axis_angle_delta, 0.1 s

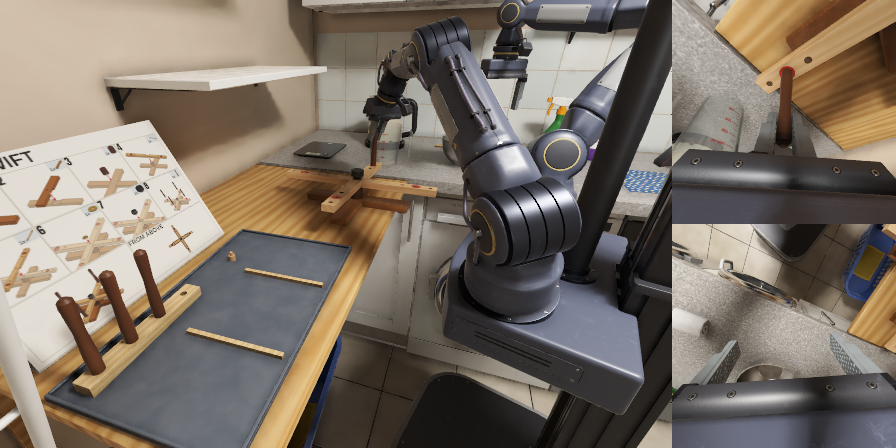R 240 -378 256, 0 0 -100, 72 70 0, 110. L 548 -233 158, 38 -16 -91, 46 88 4, 16. Base. Camera 30 700 401, 52 -72 -46, -81 -58 -1

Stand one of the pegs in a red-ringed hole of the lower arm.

right position: 0.0 0.0 0.0
left position: 0.0 -0.1 0.4; rotation: -0.99 -0.13 0.00 1.1; gripper: 0.0
base: 0.0 0.0 0.0
